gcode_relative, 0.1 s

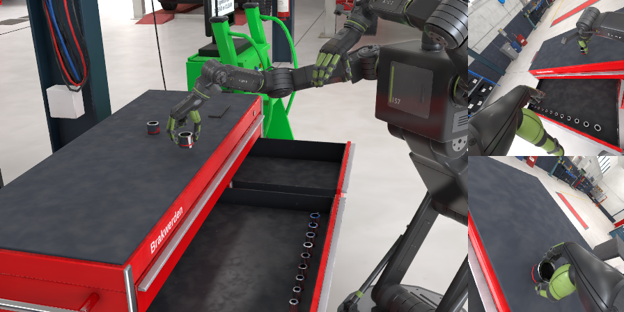R 684 -338 1020, 0 0 -100, 96 -27 -1, 37, tips 15 20 124, 24 73 126, 6 72 126, -10 41 61, -21 40 55. L 359 -46 1221, 0 0 -100, -100 0 0, 96, tips 15 12 123, 21 -106 124, 4 -106 125, -13 -107 122, -28 -104 102. Camera 1309 1098 1606, -45 -81 -38, -87 49 -3

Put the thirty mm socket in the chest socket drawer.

T1 G91 G1 X0.1 Y-0.6 Z0.7 A0.0 B0.0 C0.0 S22.4
